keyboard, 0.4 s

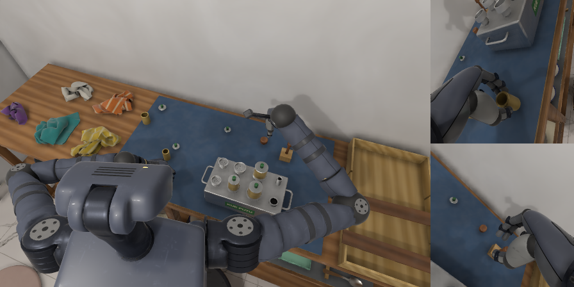R 196 760 616, 0 100 0, 17 0 99, 25, tips 14 27 124, 24 67 125, 7 66 125, -10 41 66, -22 39 59. L -219 952 505, 0 100 0, -92 0 -38, 25, tips 15 -26 124, 24 -66 125, 7 -66 125, -10 -40 61, -21 -40 55. Base. Camera 1029, -1 81 59, 100 1 0

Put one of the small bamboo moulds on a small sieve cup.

L> d46 r63 s7 q1 x15 thumb 0 -1 -1 ring 0 0 -3 little 0 -1 -2
